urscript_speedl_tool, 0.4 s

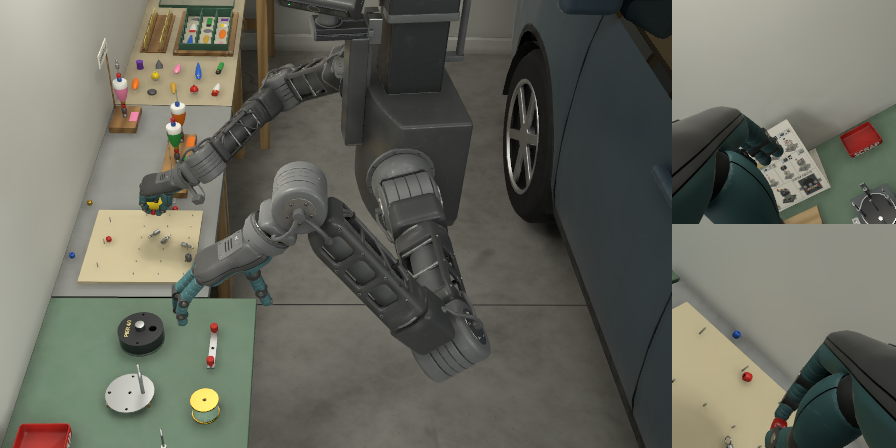R -405 1286 1534, -21 95 21, -98 -21 -2, 1, tips 16 36 125, 16 60 126, 6 44 66, -10 42 58. L -129 837 799, 0 100 0, 99 0 15, 96, tips 15 12 123, 21 -106 124, 4 -106 125, -13 -107 122. Base. Camera 1389, 2 65 76, 100 -4 0

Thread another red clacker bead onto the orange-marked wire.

speedl(in_tool([-0.217, -0.044, -0.018, -0.22, -0.49, -0.41]), a=5) # right
rq_move(255) # right
set_thumb([0.000, 0.000, 0.000]) # right
set_index([0.000, 0.000, 0.000]) # right
set_middle([0.000, 0.000, 0.000]) # right
set_ring([0.000, 0.000, 0.000]) # right
speedl(in_tool([0.000, 0.000, 0.000, 0.00, 0.00, 0.00]), a=5) # left
rq_move(0) # left
set_thumb([0.000, 0.000, 0.000]) # left
set_index([0.000, 0.000, 0.000]) # left
set_middle([0.000, 0.000, 0.000]) # left
set_ring([0.000, 0.000, 0.000]) # left
set_base([0.000, 0.000, 0.000])
